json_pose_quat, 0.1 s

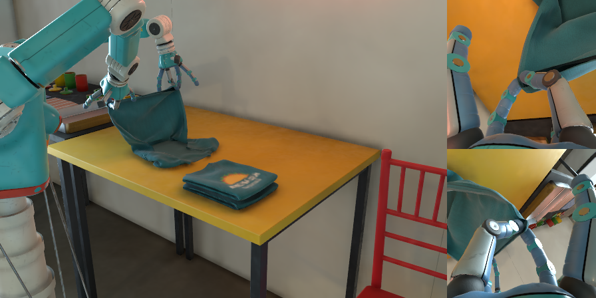R 315 167 185, -14 70 -70, -14 68 72, 0, tips 0 -7 122, 75 0 122, 0 7 121, -75 0 122. L 567 312 184, 24 -4 -97, -62 -78 -12, 0, tips 0 7 122, 75 0 122, 0 -7 121, -76 0 122. Base. Camera 186 -1203 534, 32 88 -36, 94 -35 -1
{"right": {"position": [0.315, 0.167, 0.185], "rotation": [0.037, 0.090, -0.917, -0.388], "gripper": 0.000, "thumb": [0.000, -0.007, 0.122], "index": [0.075, 0.000, 0.122], "middle": [0.000, 0.007, 0.121], "ring": [-0.075, 0.000, 0.122]}, "left": {"position": [0.567, 0.312, 0.184], "rotation": [0.020, -0.934, 0.334, -0.121], "gripper": 0.000, "thumb": [0.000, 0.007, 0.122], "index": [0.075, 0.000, 0.122], "middle": [0.000, -0.007, 0.121], "ring": [-0.076, 0.000, 0.122]}, "base": [0.000, 0.000, 0.000]}

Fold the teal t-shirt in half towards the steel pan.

{"right": {"position": [0.317, 0.163, 0.185], "rotation": [0.035, 0.083, -0.917, -0.388], "thumb": [0.000, 0.000, 0.118], "index": [0.076, 0.000, 0.121], "middle": [0.000, -0.003, 0.115]}, "left": {"position": [0.572, 0.306, 0.184], "rotation": [0.019, -0.933, 0.340, -0.121], "thumb": [0.000, 0.001, 0.119], "middle": [0.000, 0.002, 0.116]}, "base": [0.000, -0.001, 0.023]}
